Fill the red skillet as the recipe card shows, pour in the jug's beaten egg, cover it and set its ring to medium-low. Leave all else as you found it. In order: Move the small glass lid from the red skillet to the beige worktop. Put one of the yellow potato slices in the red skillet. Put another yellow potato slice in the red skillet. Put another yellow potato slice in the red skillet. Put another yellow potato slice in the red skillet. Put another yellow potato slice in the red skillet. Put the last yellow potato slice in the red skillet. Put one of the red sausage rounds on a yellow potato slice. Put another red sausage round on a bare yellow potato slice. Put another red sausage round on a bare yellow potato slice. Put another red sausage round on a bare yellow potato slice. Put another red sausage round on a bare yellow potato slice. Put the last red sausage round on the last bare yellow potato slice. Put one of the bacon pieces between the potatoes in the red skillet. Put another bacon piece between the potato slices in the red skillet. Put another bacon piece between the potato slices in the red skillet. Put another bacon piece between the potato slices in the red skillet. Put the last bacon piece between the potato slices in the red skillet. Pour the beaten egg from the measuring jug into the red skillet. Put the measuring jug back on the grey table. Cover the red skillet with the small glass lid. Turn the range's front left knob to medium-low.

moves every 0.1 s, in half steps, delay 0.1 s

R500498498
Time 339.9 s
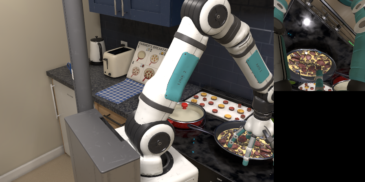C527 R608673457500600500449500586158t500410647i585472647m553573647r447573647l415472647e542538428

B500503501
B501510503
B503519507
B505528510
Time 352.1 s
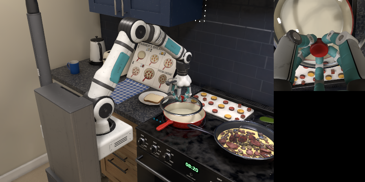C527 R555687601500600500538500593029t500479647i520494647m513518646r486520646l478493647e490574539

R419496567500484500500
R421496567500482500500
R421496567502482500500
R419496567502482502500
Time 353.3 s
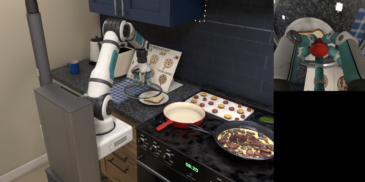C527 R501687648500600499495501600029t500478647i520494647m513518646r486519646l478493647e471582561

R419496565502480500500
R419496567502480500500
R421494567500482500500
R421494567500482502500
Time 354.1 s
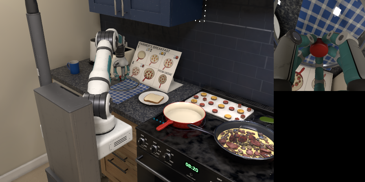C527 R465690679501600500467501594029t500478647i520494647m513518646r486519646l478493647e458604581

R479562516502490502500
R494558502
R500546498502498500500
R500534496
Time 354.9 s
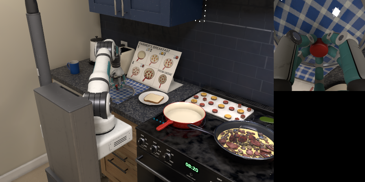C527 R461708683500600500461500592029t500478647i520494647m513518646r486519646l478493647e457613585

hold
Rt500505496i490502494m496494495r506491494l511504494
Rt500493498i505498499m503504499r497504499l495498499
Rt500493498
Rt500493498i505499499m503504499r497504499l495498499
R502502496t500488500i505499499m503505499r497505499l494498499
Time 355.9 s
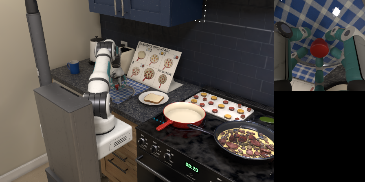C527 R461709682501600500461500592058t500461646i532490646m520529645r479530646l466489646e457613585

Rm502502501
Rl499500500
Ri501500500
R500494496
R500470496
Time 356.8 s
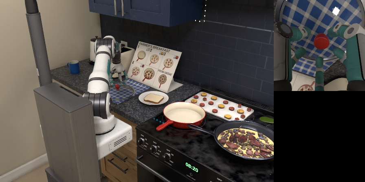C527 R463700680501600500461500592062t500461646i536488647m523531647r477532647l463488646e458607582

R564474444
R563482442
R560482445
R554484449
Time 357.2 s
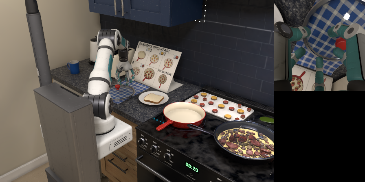C527 R479693668500600501461500592062t500461646i536488647m523531647r477532647l463488646e465592572

R547486458
R526490474
R507496489
hold
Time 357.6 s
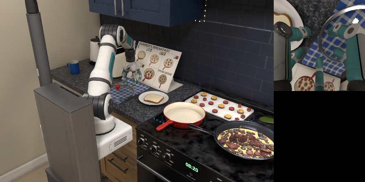C527 R487691661500600501461500592062t500461646i536488647m523531647r477532647l463488646e467588568

hold
Rt500501500
Rt500507502i498501502m498498502r502498502l502502502
Rt500529501i498503506m498497506r503498506l505505506
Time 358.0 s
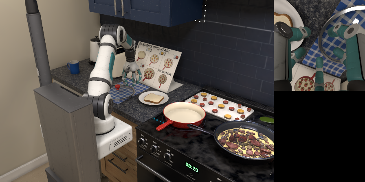C527 R487691661501600500461500592060t500463647i536488647m523531647r478531647l463488647e467588568

Rt500548493i494505508m495494508r506495508l509508508
Rt500550485i489507506m492490506r509491506l506507506
Rt500534485l507506502
Ri493504500m495494500
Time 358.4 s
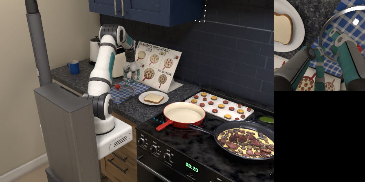C527 R487691661501600500461500592035t500517637i529494656m517524656r485526656l469496655e467588568

Rt500507495r502498500l505502500
Rt500500499i496501497m498497497r502497497l506501497
Rt500490507i494500486m497495486r503494486l508499486
Rt500483512i496497468m499497468r499497466l506496468
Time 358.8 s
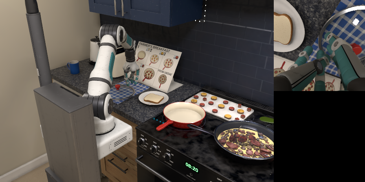C527 R487691661501600500461500592025t500521634i521497651m512517651r490518651l479499651e467588568

Rt500479513i504495460m504504460r495503461l495493460
Rt500483510i509495469m504507468r497506470l491494470
Rt500490505m502507483r498506484
Rt500496501m502504495
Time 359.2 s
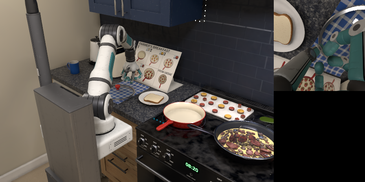C527 R487691661501600500461500592019t500502646i524492610m515520610r486520612l476492610e467588568

Rt500498501i502499498m501502498r499502497l498499498
Rt500507493i493502502r499501498l507502502
Rt500518483i493502502l507502502
Rt500517483i493502502
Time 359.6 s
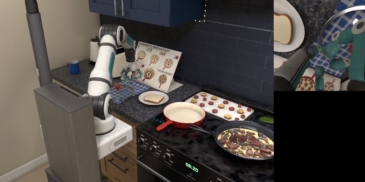C527 R487691661501600500461500592027t500510638i521493611m516522608r484522608l480493611e467588568

Rt500514482i493502502l507502502
Rt500509483i493502501l506502502
Rt500507483i495502502l505502502
Rt500504483i497501503l502501504
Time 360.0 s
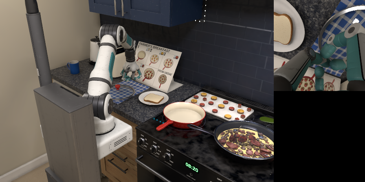C527 R487691661501600500461500592037t500525615i514495613m516522608r484522608l486495614e467588568

Rt500503485i499500504l501500504
Ri500500505l500500505
Ri501500505l499500505
Ri501500505l499500505
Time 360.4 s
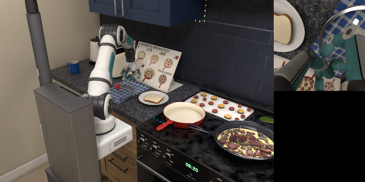C527 R487691661501600500461500592039t500528601i514496619m516522608r484522608l486495620e467588568

Ri501499505l498499505
Ri502499505l498499505
Ri502499505l498499505 B500499500
Ri502499505l498499505 B501490500
Ri502499505l498499505 B503476499
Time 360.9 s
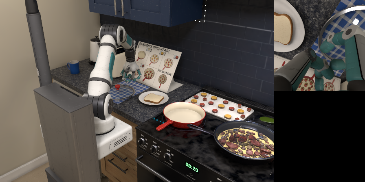C527 R487691661501600500461500592039t500528600i516494626m516522608r484522608l483494627e469588567

Ri503499505l497499505 B504462499
Ri503499505l497499505 B505456499
Ri503499505l497499505 B505458499
Ri503499505l497499505 B504469499
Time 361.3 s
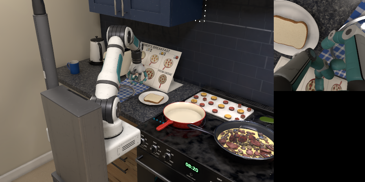C527 R501691649500600500462500592039t500528600i520493633m516522608r484522608l480493634e483588556

Ri503499505l496499504 B502485500
Ri504499504l496499504
Ri504499504l496499504
Ri504499504l496499504
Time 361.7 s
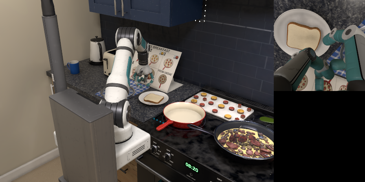C527 R505691646500600500462500592039t500528600i524492639m516522608r484522608l475492639e486588554

Ri504499504l496499504
Ri504499504l496499504
Ri504499504l496499504
Ri504499503l497499503
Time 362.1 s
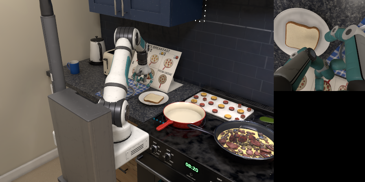C527 R505691646500600500462500592039t500528600i529490644m516522608r484522608l470490645e486588554

hold
hold
R532502493502500502500
R567506490
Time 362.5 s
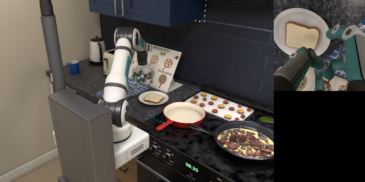C527 R506691646500600500461500592039t500528600i532490646m516522608r484522608l467489647e487588554

R590508490504502504500
R595508490508502503500
R599510488508502501500
R599510488508502501500
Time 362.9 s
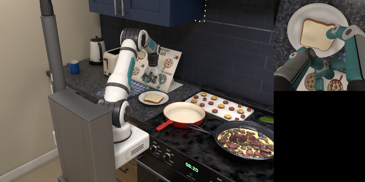C527 R523694645498600504462496593039t500528600i532490646m516522608r484522608l467489647e494590553

R601510489508502503500
R601510489508502503500
R601508487508502501500
R599508488508502501500
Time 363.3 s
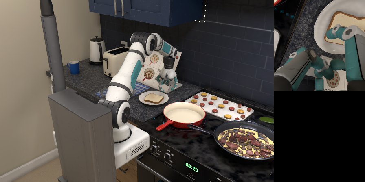C527 R546696643496599509464490593039t500528600i532490646m516522608r484522608l467489647e505595553

R599512488508502503500
R597514490508502503500
R592520490508502501500
R581524489508502501500
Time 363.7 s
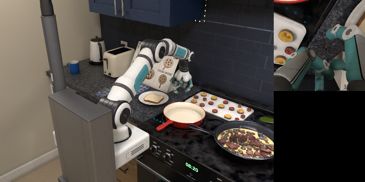C527 R571700641493599516466483592039t500528600i532490646m516522608r484522608l467489647e519607552

R569526490
R556524493504502500500
R530514495
R510502495
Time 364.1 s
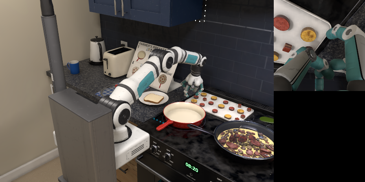C527 R585706640492598519467479592039t500528600i532490646m516522608r484522608l467489647e526618552

hold
hold
R507514507
R511530515502498498500
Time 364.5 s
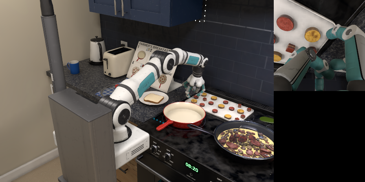C527 R585706640493598519467479592039t500528600i532490646m516522608r484522608l467489647e526617552

R509536511
R506530505
R502526500
R500520498
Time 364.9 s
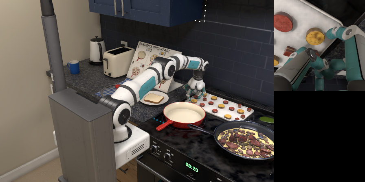C527 R587714643493598520466479592039t500528600i532490646m516522608r484522608l467489647e528628555

R500510496
hold
hold
hold
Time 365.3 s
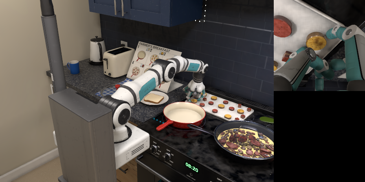C527 R587716643493598520466479592039t500528600i532490646m516522608r484522608l467489647e528629555

Ri493502500l508502500
hold
hold
Ri497501500
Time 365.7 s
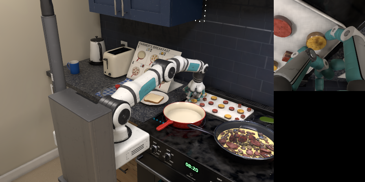C527 R587716643494598520466479592039t500528600i527491647m516522608r484522608l473491647e528629555

Ri496501500l503501499
Ri495502500l504502498
Ri493502499l505502497
Rl506502497
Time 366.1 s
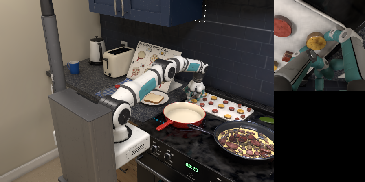C527 R587716643494598520466479592039t500528600i526492648m516522608r484522608l474492647e528629555

Ri493501497l506501497
Ri493500496l507500498
hold
hold
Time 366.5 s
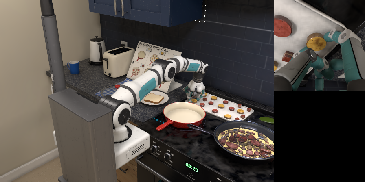C527 R587716643493598520466479592039t500528600i525493647m516522608r484522608l474493646e528629555

R500462496500500502500
R498428494
R490412479
R481420461
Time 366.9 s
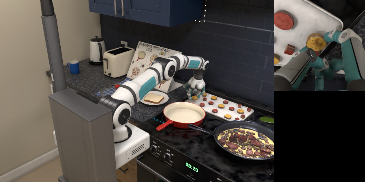C527 R587709643493598520466479592039t500528600i525492646m516522608r484522608l474492647e528625554

R473446444
R468478430
R463494423
R459496413
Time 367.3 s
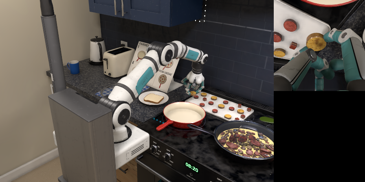C527 R582697632493598520466479592039t500528600i525492646m516522608r484522608l474492647e523603546

R454498406
R454498404
R454498406
R456500409
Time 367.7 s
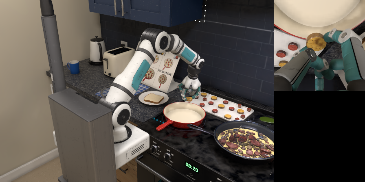C527 R571697610493598521466478592039t500528600i525492646m516522608r484522608l474492647e514581532

R461510421
R473526444
R485532465
R493518485
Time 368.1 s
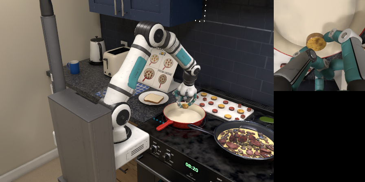C527 R563701595493598520466478592039t500528600i525492646m516522608r484522608l474492647e511576527

R498502494
R500498496498500500500
hold
R500498498
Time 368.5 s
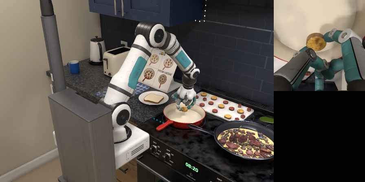C527 R563703594493598519467479592039t500528600i525492646m516522608r484522608l474492647e511577527

R500504498
R500520498
R500532500
R500534500502502500500
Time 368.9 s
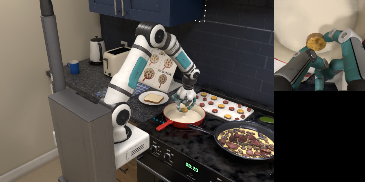C527 R563706594493598519467479592039t500528600i525492646m516522608r484522608l474492647e513579528

R500532498
R498528496
R498522496
R500518498
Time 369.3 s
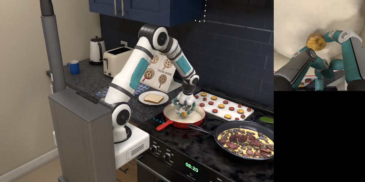C527 R563713595493598520467479592039t500528600i525492646m516522608r484522608l474492647e515581531

R500514498
R500506498
hold
hold
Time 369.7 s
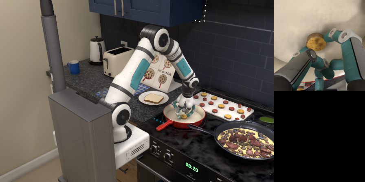C527 R563716595493598520467479592039t500528600i525492646m516522608r484522608l474492647e516582531

Ri508497499l491497500
Ri507498499l492497499
Ri507498498l493498498
Ri506498500l496498500
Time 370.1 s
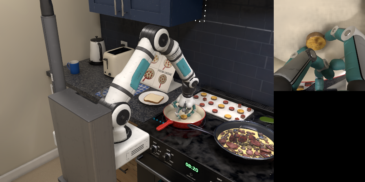C527 R563716595493598520467479592039t500528600i530491645m516522608r484522608l468490646e516582531

Ri503499501l499499501
Ri501499502
Rl501500501
Ri499500501l501500500
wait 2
